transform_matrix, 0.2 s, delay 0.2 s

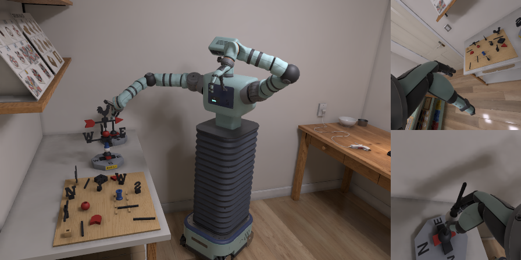R 424 -627 167, 21 -44 -87, -88 -48 3, 25, tips 13 19 104, 18 56 105, 4 56 105. L 421 199 502, 0 0 -100, -100 0 0, 81, tips 13 10 103, 18 -89 104, 3 -90 105. Base. Camera 1588 1003 807, -74 -58 -34, -63 77 4
right matrix: 0.431 -0.877 0.214 0.424 -0.757 -0.480 -0.444 -0.627 0.492 0.029 -0.870 0.167; gripper: 0.025; thumb: 0.013 0.019 0.104; index: 0.018 0.056 0.105; middle: 0.004 0.056 0.105
left matrix: 0.001 -1.000 -0.004 0.421 -1.000 -0.001 -0.001 0.199 0.000 0.004 -1.000 0.502; gripper: 0.081; thumb: 0.013 0.010 0.103; index: 0.018 -0.089 0.104; middle: 0.003 -0.090 0.105
base: 0.000 0.000 0.000

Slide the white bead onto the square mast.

right matrix: 0.423 -0.877 0.228 0.424 -0.765 -0.480 -0.429 -0.627 0.486 0.007 -0.874 0.117; gripper: 0.010; thumb: 0.014 0.033 0.100; index: 0.017 0.047 0.103; middle: 0.003 0.051 0.104
left matrix: 0.001 -1.000 -0.004 0.421 -1.000 -0.001 0.000 0.199 0.000 0.004 -1.000 0.502
